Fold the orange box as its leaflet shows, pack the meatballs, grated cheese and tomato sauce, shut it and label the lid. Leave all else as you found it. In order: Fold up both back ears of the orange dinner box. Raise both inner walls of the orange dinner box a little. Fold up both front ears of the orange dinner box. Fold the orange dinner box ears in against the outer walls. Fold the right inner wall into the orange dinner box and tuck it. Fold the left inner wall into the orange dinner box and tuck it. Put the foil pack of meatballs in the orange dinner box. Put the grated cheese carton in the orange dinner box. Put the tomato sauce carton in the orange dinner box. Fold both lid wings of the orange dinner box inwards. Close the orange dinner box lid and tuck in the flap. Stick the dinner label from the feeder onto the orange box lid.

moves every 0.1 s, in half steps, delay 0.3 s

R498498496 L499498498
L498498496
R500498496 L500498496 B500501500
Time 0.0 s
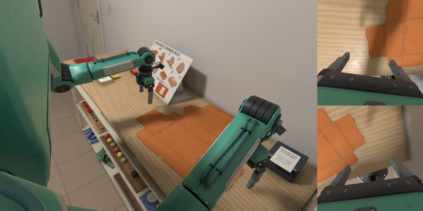C535 R563623336500600500541500409110e500601275 L489635454500600500541500409110e404592416

R502498495 L501496493
R501498493 L501496493 B500502500
R503498492 L503498492 B500503500
R502498490 L502498490 B499505500
R504498490 L504498490 B499505500
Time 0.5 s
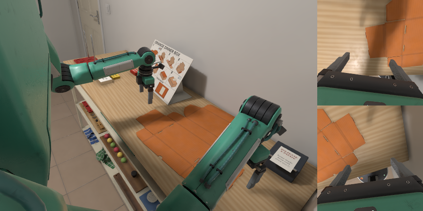C535 R563623336500600500541500409110e500601276 L490634453500600500541500409110e404592416

R503498488 L503498488 B499506500
R505498485 L505498487 B500506500
R506500482 L508498483 B500507501
R507500482 L508496483 B499508501
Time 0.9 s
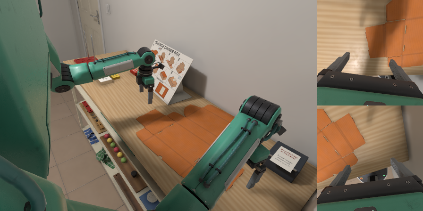C535 R563623336500600500541500409110e499601276 L489635454500600500541500409110e404592417

R508498483 L508496483 B499509500
R507496482 L507496482 B499509500
R508498479 L509498481 B499510500
R510500478 L511498480 B499510500
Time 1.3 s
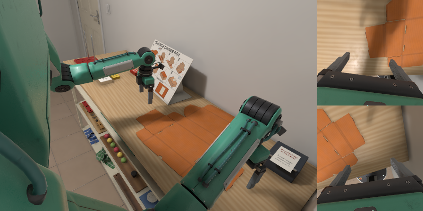C535 R563623336500600500541500409110e498602277 L489635454500600500541500409110e403593419

R510500476 L512498477 B499511500
R511498476 L511498476 B499512501
R511498476 L511498476 B499513501
R511498476 L511498476 B499513500
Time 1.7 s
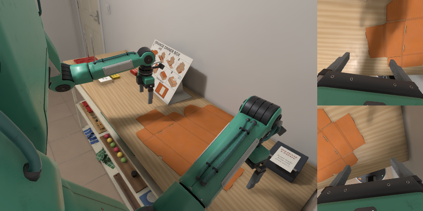C535 R563623336500600500541500409110e497602279 L490634454500600500541500409110e403594421

R512498473 L513498475 B499513500
R513498470 L514498472 B498514500
R513498470 L515496470 B498514501
R512498471500502500500 L513496470500502500500 B499515501
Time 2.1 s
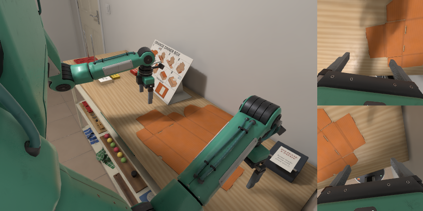C535 R563623336500600500541500409110e496602281 L490635454500600500541500409110e402595424

R513498470 L514498472 B499515501
R516500471 L518500471 B498516500
R515500470 L518498471 B498516500
R515498468 L515496468 B499516500
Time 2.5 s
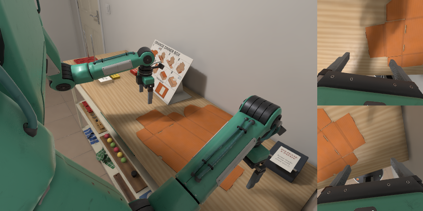C535 R563623336500600500540500409110e494603283 L489634453500600500541500409110e401597428

R516498467 L515498468 B499516501
R516498467 L518498466 B498517501
R516498467 L519498468 B498518500
R515498468 L515498470 B499517500
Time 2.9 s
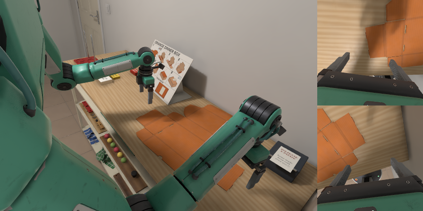C535 R563623336500600500540500409110e492603285 L490634453500600500541500409110e401598431

R516498467 L517498469 B499517501
R518500466 L518498466 B498518501
R517498464 L518498466 B498518500
R514498466 L516498467 B498517500
